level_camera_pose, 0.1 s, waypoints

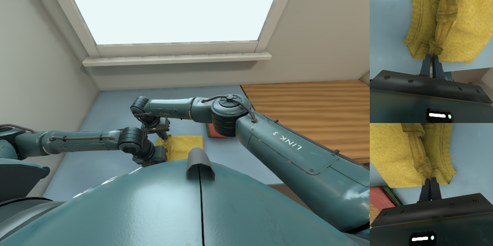R -98 512 314, 27 96 -1, -96 27 1, 4. L -97 511 181, 27 96 0, 96 -27 -2, 8. Base. Head 5 52. Camera 565, 0 79 62, 100 0 0
R476628329527596499404527501004 L476628295527596500596473498008 B500500500 E500500

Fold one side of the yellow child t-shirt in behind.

R476628329527596500404527501001 L476628295527596500596473498007 B499500500
